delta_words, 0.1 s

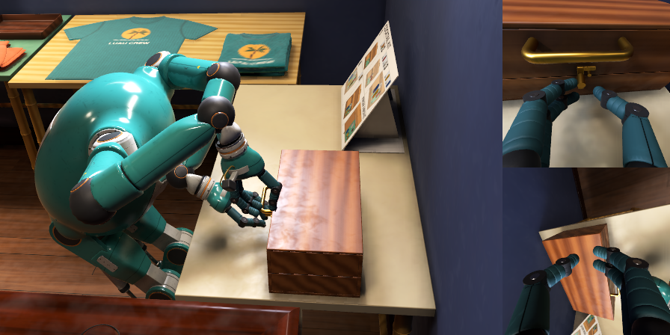R -19 771 959, 34 94 -4, -90 34 29, 20, tips 0 -19 145, 12 18 146, -12 18 147. L -29 960 1147, 86 47 -22, -25 1 -97, 21, tips 0 19 146, 12 -20 147, -12 -18 147. Base. Camera 1825, -3 57 82, 100 6 0

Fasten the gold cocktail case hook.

R right 0 open 1t500499500i500500500m500500500 L left 6 away 4 tipaway 0 close 2t500500500i500504499m500500500
